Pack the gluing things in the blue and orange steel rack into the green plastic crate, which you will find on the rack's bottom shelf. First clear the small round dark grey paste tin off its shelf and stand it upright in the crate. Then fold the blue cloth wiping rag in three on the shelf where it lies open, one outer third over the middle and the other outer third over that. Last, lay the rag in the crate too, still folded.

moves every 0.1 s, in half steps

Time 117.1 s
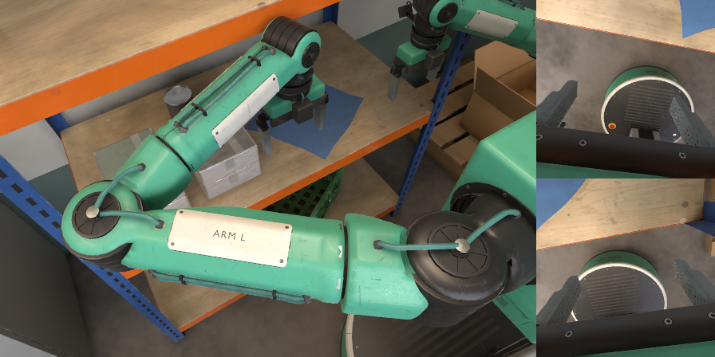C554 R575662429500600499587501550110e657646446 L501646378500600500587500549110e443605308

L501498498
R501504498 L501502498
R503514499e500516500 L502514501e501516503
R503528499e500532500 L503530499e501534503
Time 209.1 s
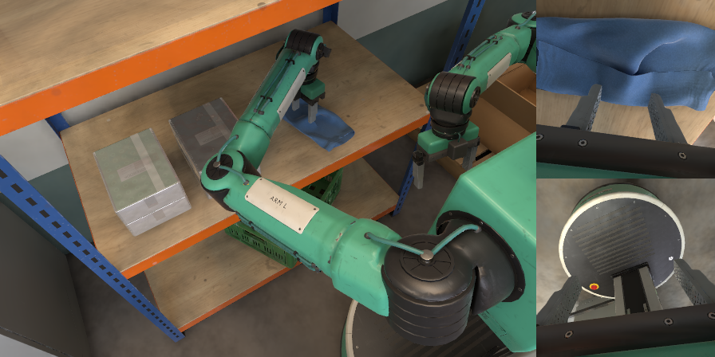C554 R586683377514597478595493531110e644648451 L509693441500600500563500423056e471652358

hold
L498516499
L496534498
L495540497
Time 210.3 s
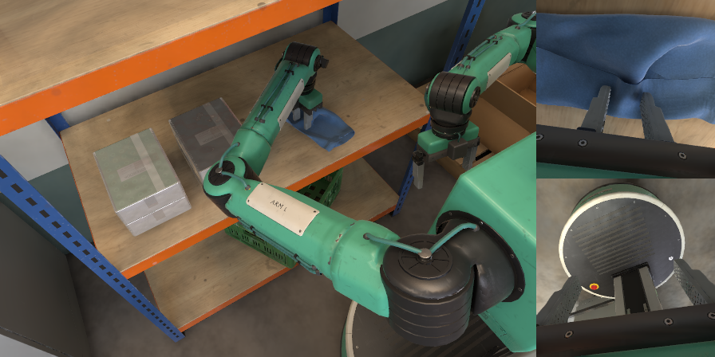C554 R586683377514597478595493531110e644648451 L508701441500600500563500422036e472656357

L501498498500500500504
hold
L501498498500500500490
L501498498500500500490
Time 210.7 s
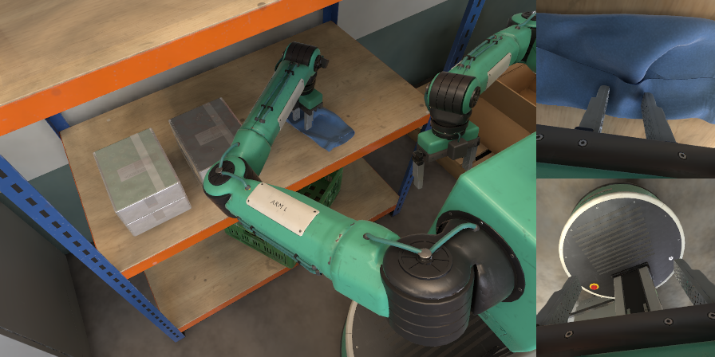C554 R586683377514597478595493531110e644648451 L508701441500600500563500422030e472656357

L501498498502500501490
L501498498502500501495
hold
hold
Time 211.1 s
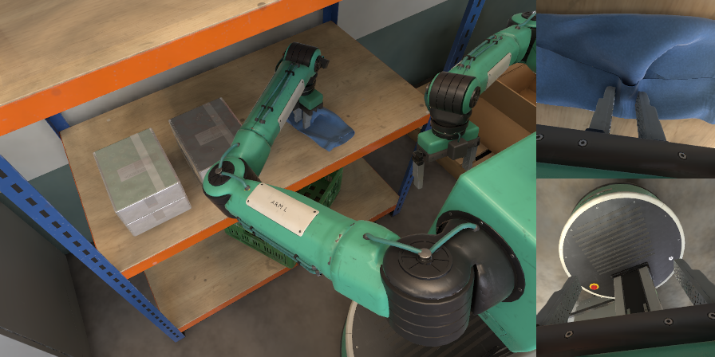C554 R586683377514597478595493531110e644648451 L508701441499600500563501422025e471656356

L500498500500500500490
hold
hold
hold
L499498497500500500492
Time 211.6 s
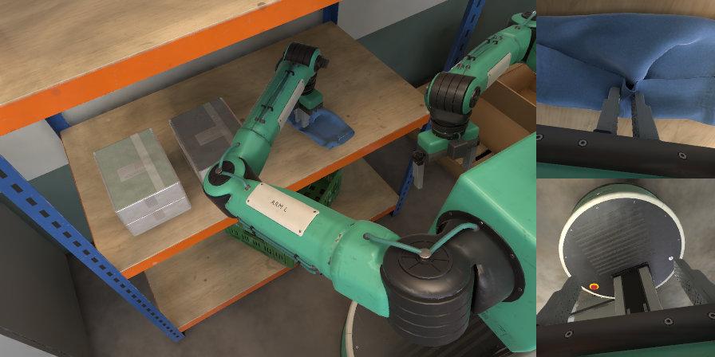C554 R586683377514597478595493531110e644648451 L508701441499600500563500422015e471656356

L499498497500500500492
L501498498500500500495
hold
hold
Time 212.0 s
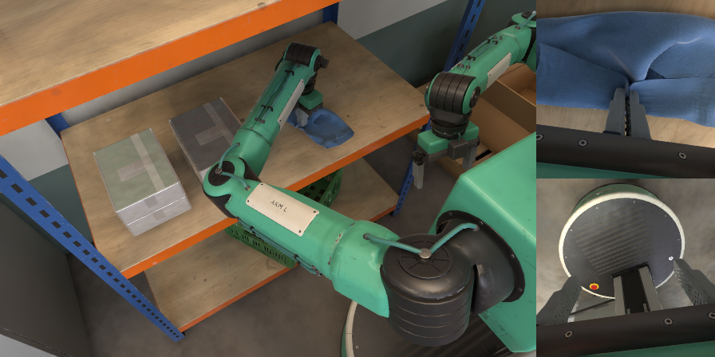C554 R586683377514597478595493531110e644648451 L508701441499600500563500422003e471656356

hold
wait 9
L504482502
L507464504
L509456505
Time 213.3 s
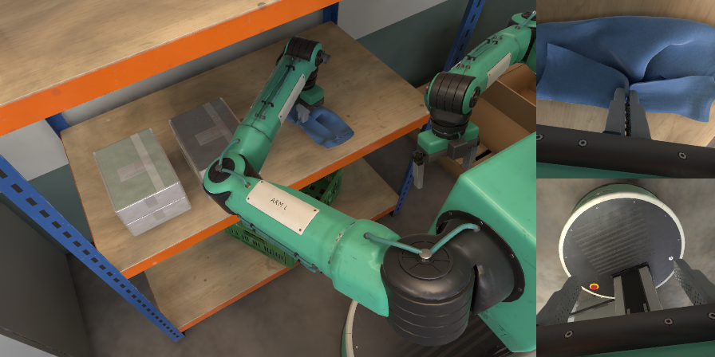C554 R586683377514597478595493531110e644648451 L509697442499600500563500422003e472654357

L507458504
L506460506
L506464506
L504478502
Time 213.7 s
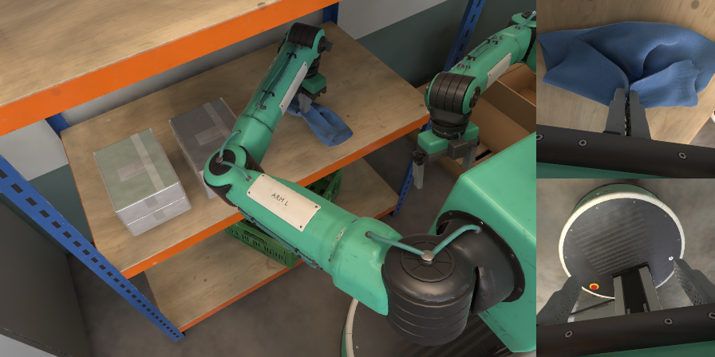C554 R586683377514597478595493531110e644648451 L510689443500600500563500422003e473651360

hold
L501498498
hold
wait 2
L509502505
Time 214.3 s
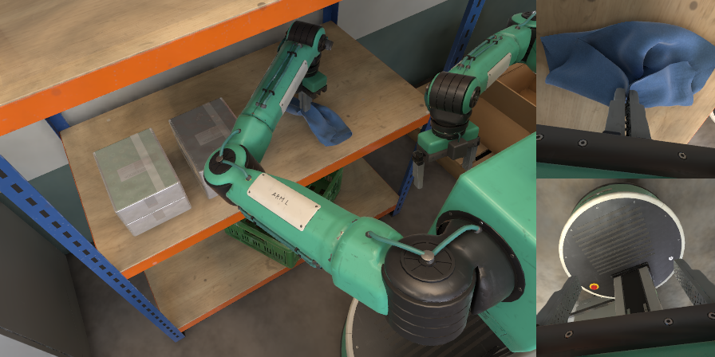C554 R586683377514597478595493531110e644648451 L510689443500600500563500422003e473650360

L517506514
L521510516
L519510515e516498516
L517514514
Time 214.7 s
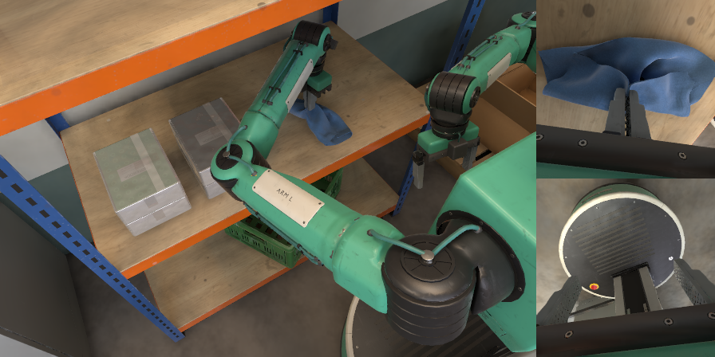C554 R586683377514597478595493531110e644648451 L514691446500600500563500422003e476650363

L517516514
L516518513
L514516512
L508508507
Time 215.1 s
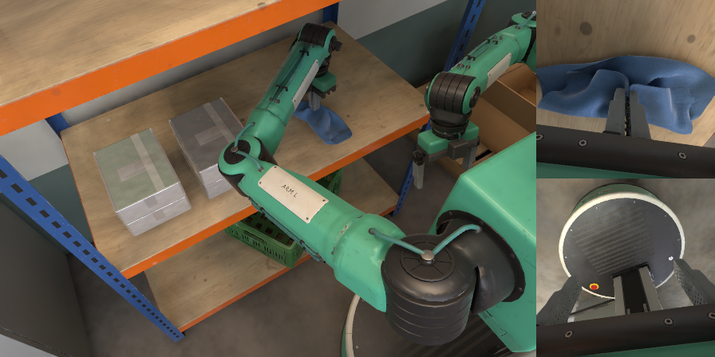C554 R586683377514597478595493531110e644648451 L517694449500600500563500422003e479652366

hold
L501498498
hold
hold
L501498498500500500527
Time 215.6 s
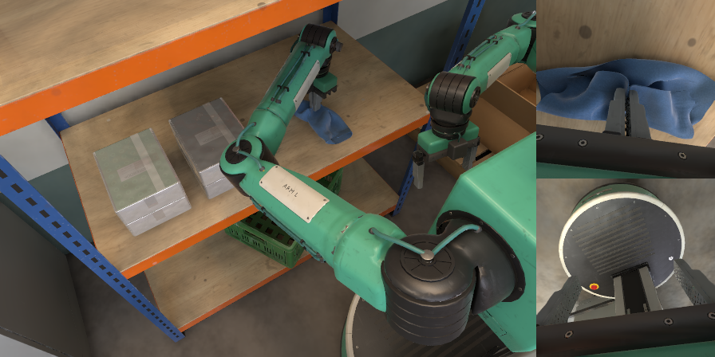C554 R586683377514597478595493531110e644648451 L517695450500600500563500422003e480652366

hold
hold
hold
L501496498500500500506
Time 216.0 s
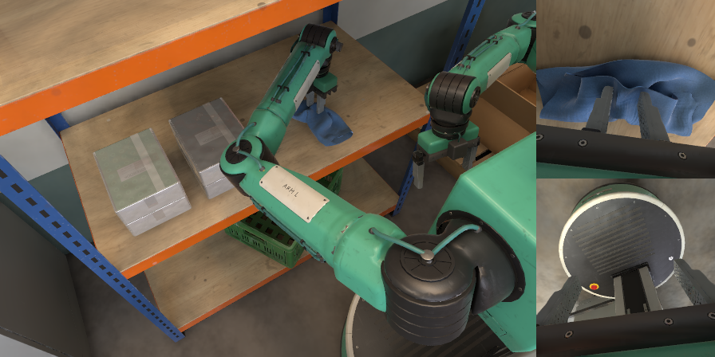C554 R586683377514597478595493531110e644648451 L517695450500600500563500422036e480652366

L501480498
L501464498500500500504
L501456498
L499460497
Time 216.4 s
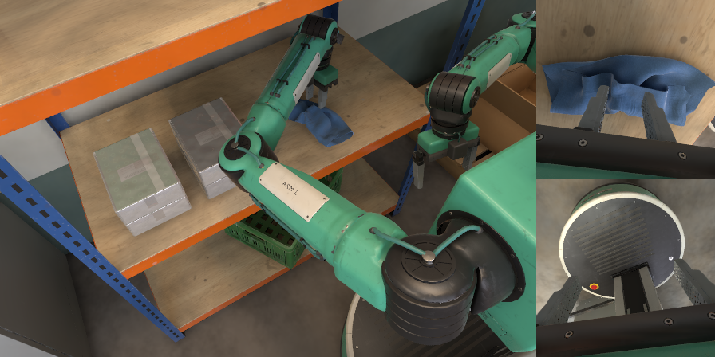C554 R586683377514597478595493531110e644648451 L518690450500600500563500422040e480649367

L498474499
hold
L501498498
hold
L502500496500498500511
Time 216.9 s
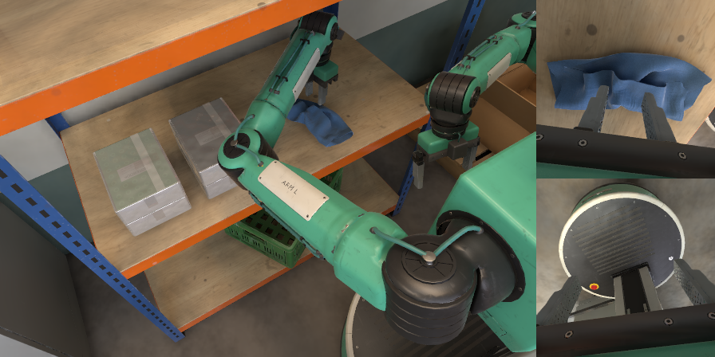C554 R586683377514597478595493531110e644648451 L517686450500600500563500423040e479648367

L497510489500494500500
L491520479500488500510
L490526476500488500500
L492530482501490498500
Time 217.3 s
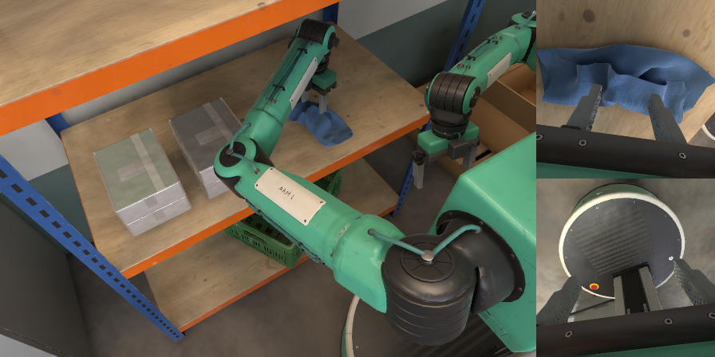C554 R586683377514597478595493531110e644648451 L516691446500600500569500428056e477651364

L497534489
L500534496
L501534498
L500530500
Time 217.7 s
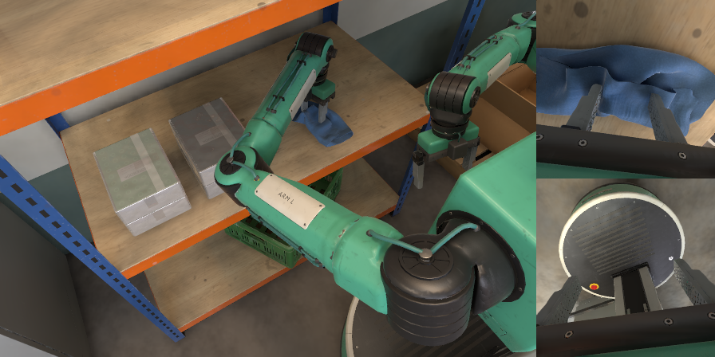C554 R586683377514597478595493531110e644648451 L516699445500600500570500428056e477655362

L498518499
L501506498
hold
L501498498
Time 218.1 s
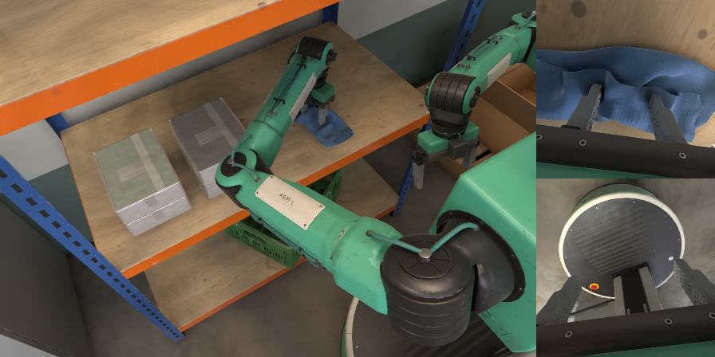C554 R586683377514597478595493531110e644648451 L516701445500600500570500428056e477656362

hold
hold
L501500498
L501502498
L501504498
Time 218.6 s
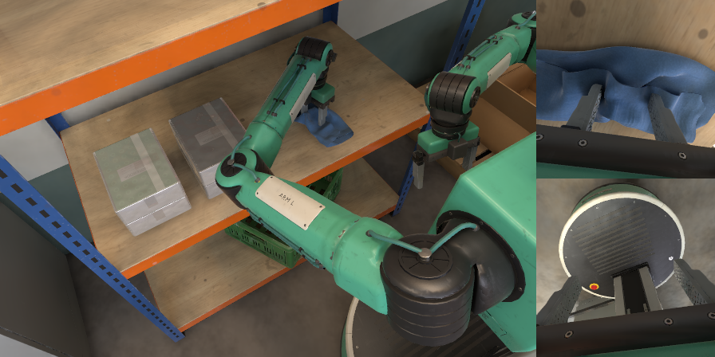C554 R586683377514597478595493531110e644648451 L516701445500600500570500428056e477657362

L501504498
L501502498502500501513
L500502500
L498502499500500500514
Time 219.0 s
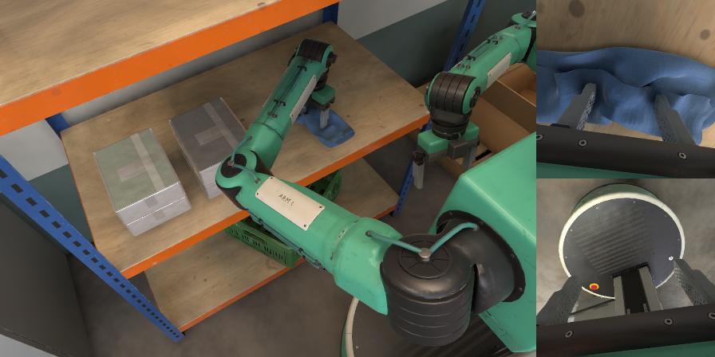C554 R586683377514597478595493531110e644648451 L516702445500600500570500428079e477657362

L501502498
L501504498500500500513
hold
L499502497500500500514
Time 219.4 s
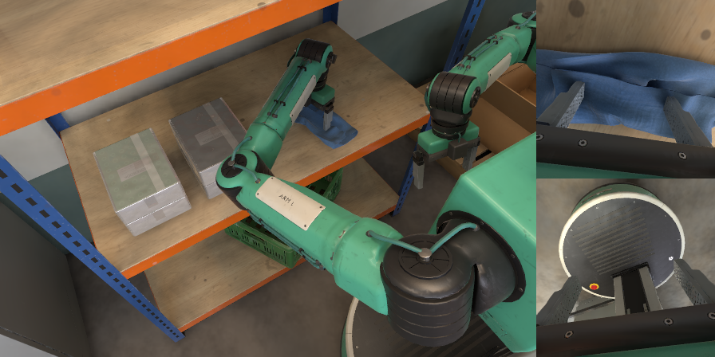C554 R586683377514597478595493531110e644648451 L516702445500600500570500428104e477657362

hold
L501502498
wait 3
L501480498
L497456501499500502490
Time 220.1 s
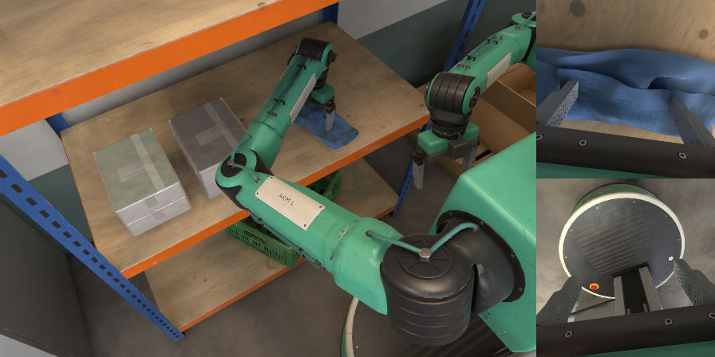C554 R586683377514597478595493531110e644648451 L516700445500600500570500428108e477657362

L487446511500498500490
L476450523500496500468
L459462537502496501500
L453476545502494501474
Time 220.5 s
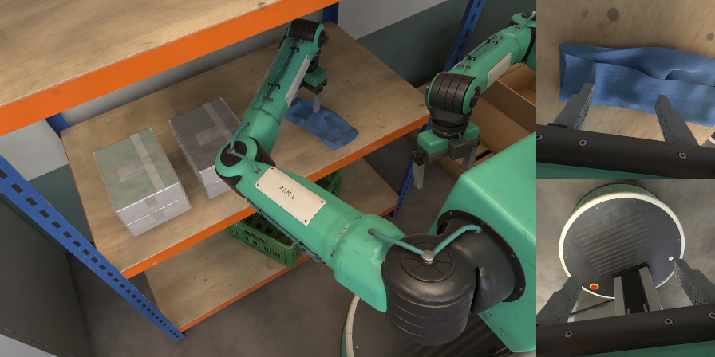C554 R586683377514597478595493531110e644648451 L509691452500600500572500430063e478651365

L456484542500494500500
L467488532
L482490516
hold
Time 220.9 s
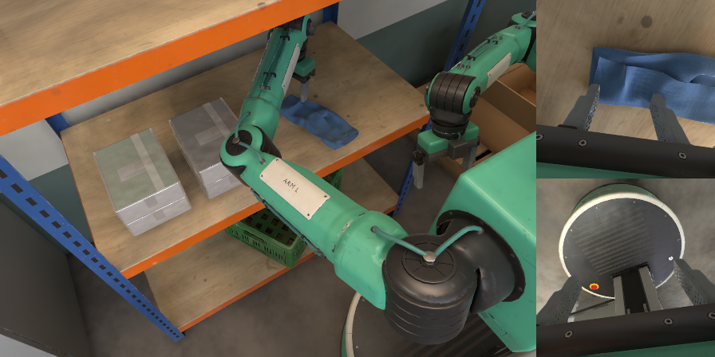C554 R586683377514597478595493531110e644648451 L503689457500600500573500432060e481647368

L498498499
hold
L501502498
L504516497
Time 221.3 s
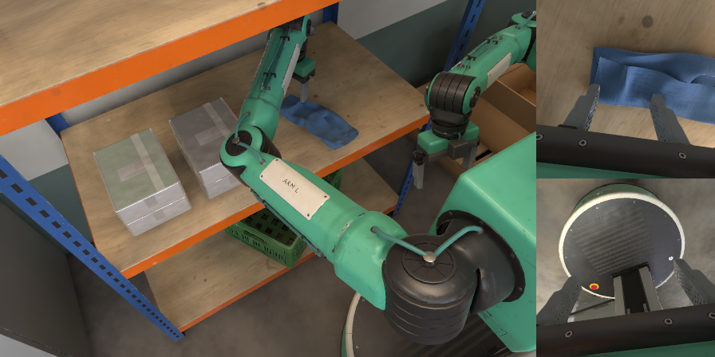C554 R586683377514597478595493531110e644648451 L503689457500600500573500432060e481647368

L504530497
L504538497
L505538496
L506536497
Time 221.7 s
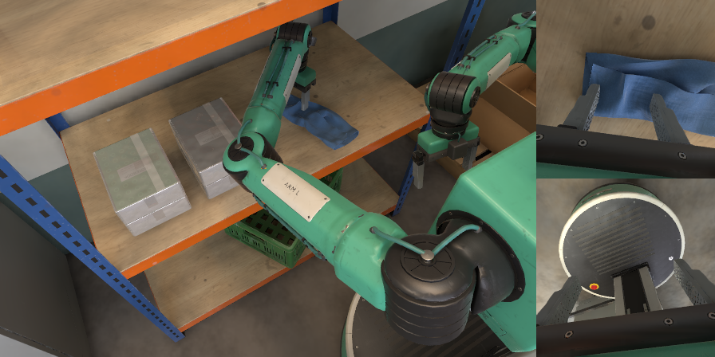C554 R586683377514597478595493531110e644648451 L504698457500600500573500432060e481651368

L504532497
L502518496
hold
L501498498
hold
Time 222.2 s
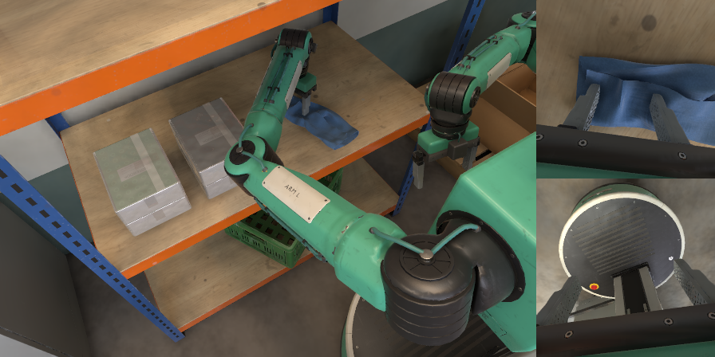C554 R586683377514597478595493531110e644648451 L504701457500600500573500432060e482653367

hold
L501502498
L501506498
L501508498
L501506498500498500500
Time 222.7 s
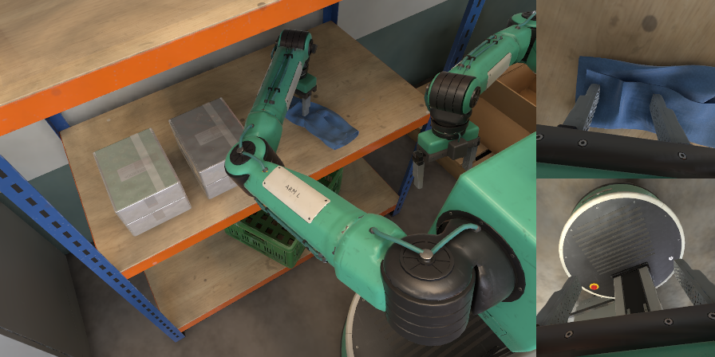C554 R586683377514597478595493531110e644648451 L504702457500600500573500432060e482654367

L501508498
L501508498500500500490
L503508495
L506506494498500499490
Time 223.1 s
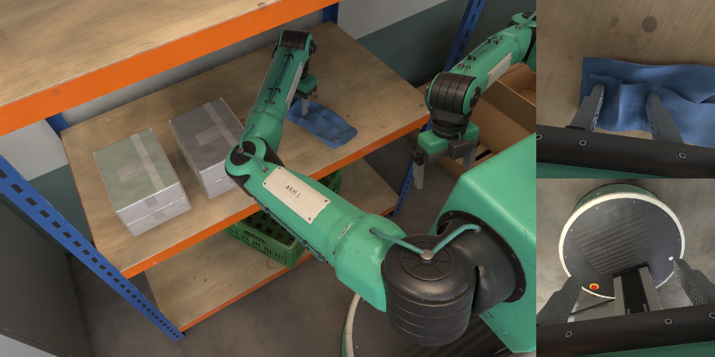C554 R586683377514597478595494531110e644648451 L505702457500600501574501432050e482654367

L507508492498500499490
L507508490500500500490
L507506490500500500490
L507506490498500499490
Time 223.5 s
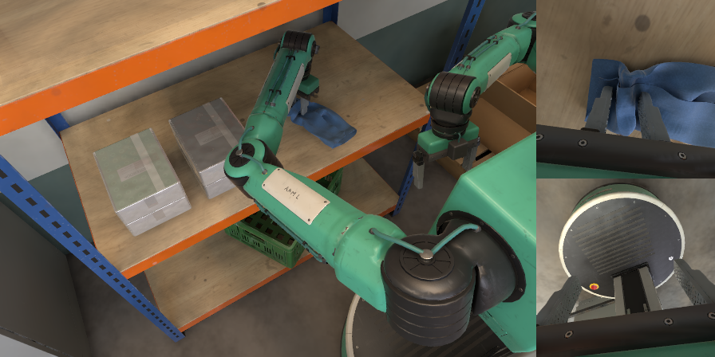C554 R586683377514597478595493531110e644648451 L506702456499600501574501432031e481655366

L507506490498500499490
L507506490498500499490
L507506490500500500490
L508506489500500500492
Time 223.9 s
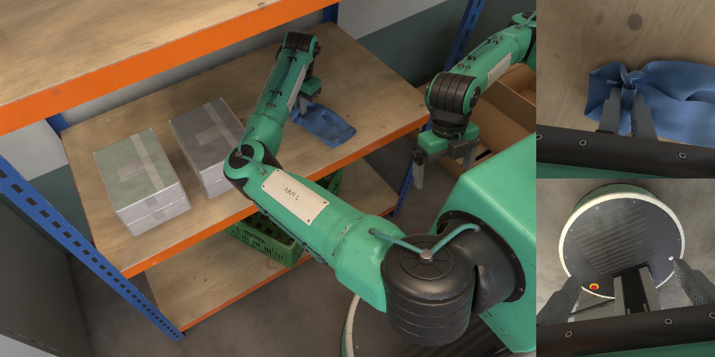C554 R586683377514597478595493531110e644648451 L507702455500600500574501432012e481655366

L506506489498500499494
L503508495498500499495
L502508496498500499495
L502506496498500499495
hold
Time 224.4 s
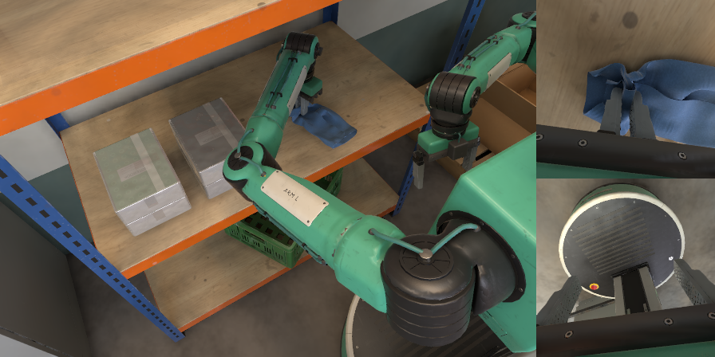C554 R586683377514597478595493531110e644648451 L508702454500600500574500432010e481656365

hold
L502478496
L503448495
L503422490
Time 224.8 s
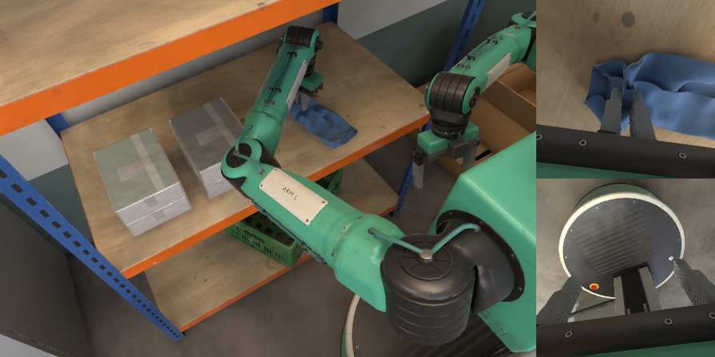C554 R586683377514597478595493531110e644648451 L508696453500600500574500432010e480654366

L508416481
L522426464502492492500
L535438444503484481500e461490467
L544454424503480474500e449496452
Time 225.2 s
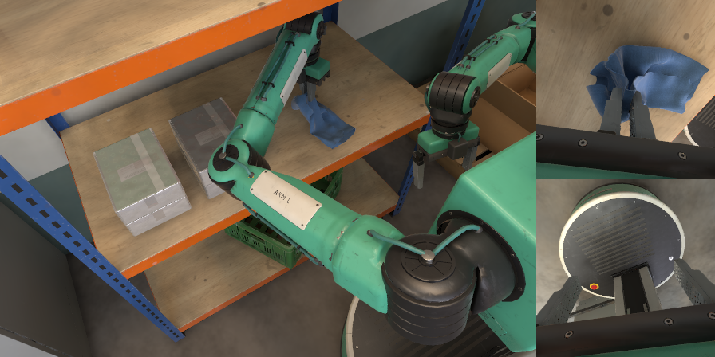C554 R586683377514597478595494531110e644648451 L513682446506600502577497436010e475650362

L552458412502478471500e453512447
L557464408500478470500e463532446
L559466409502478471500e469538444
L558466411503476470500e473538444
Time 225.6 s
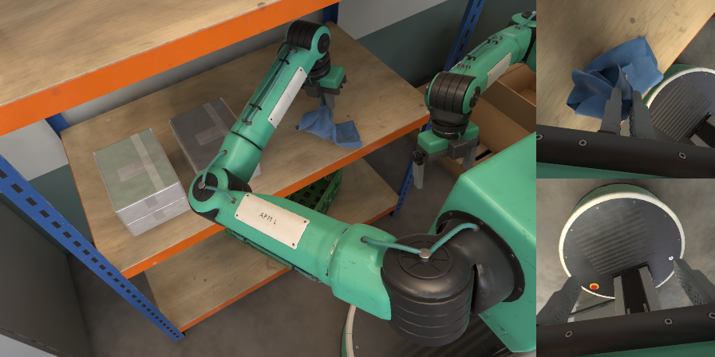C554 R586683377514597478595494531110e644648451 L526673425527596508585480451010e466654350

L554468413503476470500
L553470415502478471500
L554472413501480473500
L556472410501480473500
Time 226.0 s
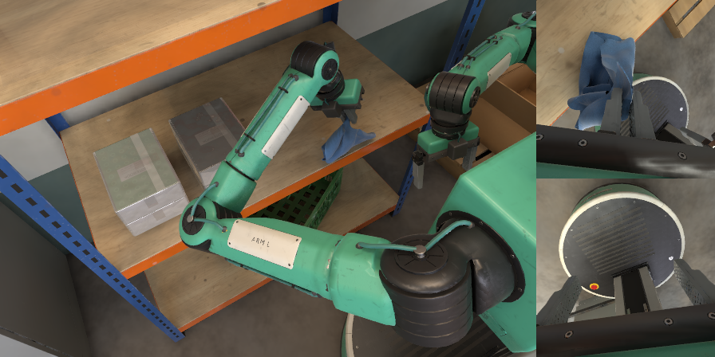C554 R586683377514597478595493531110e644648451 L537667407543589516586464465010e461661338

L557476408503480474500
L556478410503480474500
L553482415502482476500
L543486433501486478500
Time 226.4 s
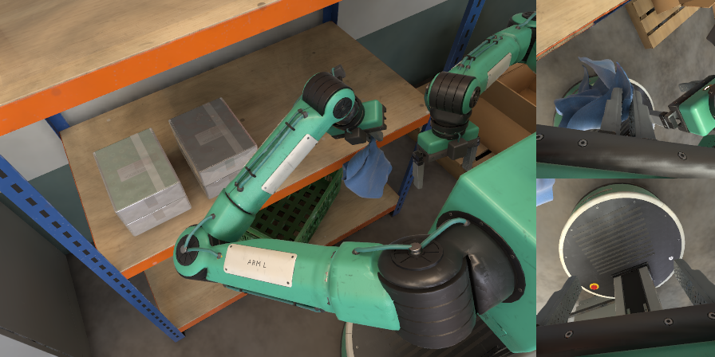C554 R586683377514597478595493531110e644648451 L548663389555580525583450476009e458668327

L534488450501490485500
L519494474500494491500
hold
L501498498
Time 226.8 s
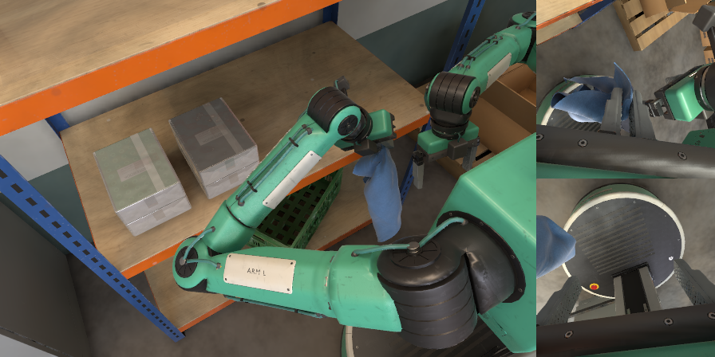C554 R586683377514597478595493531110e644648451 L551662385559576527581445479009e457670322

hold
hold
hold
hold
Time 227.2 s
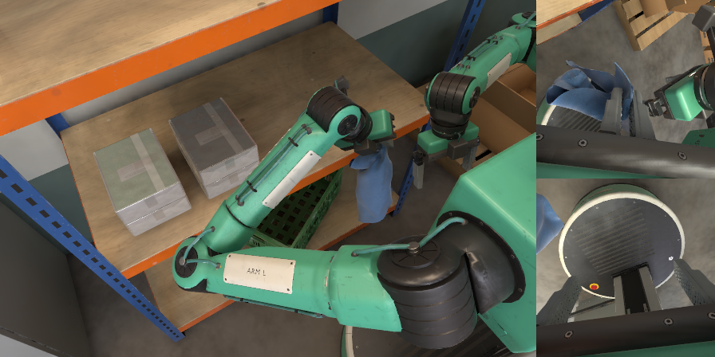C554 R586683377514597478595493531110e644648451 L551662385559576527581445479009e457670322

hold
hold
hold
hold
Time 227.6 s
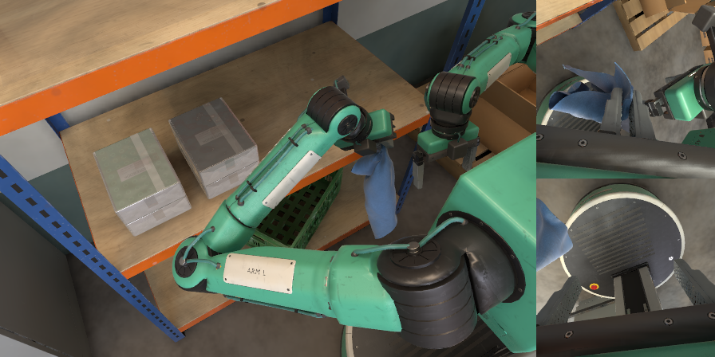C554 R586683377514597478595493531110e644648451 L551662385559576527581445479009e457670322

hold
hold
hold
hold
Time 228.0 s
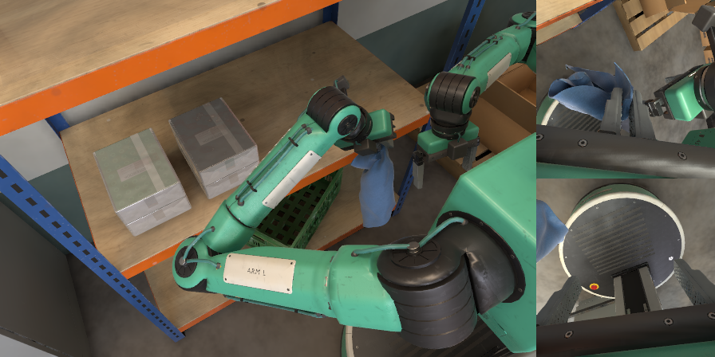C554 R586683377514597478595493531110e644648451 L551662385559576527581445479009e457670322

hold
hold
hold
hold
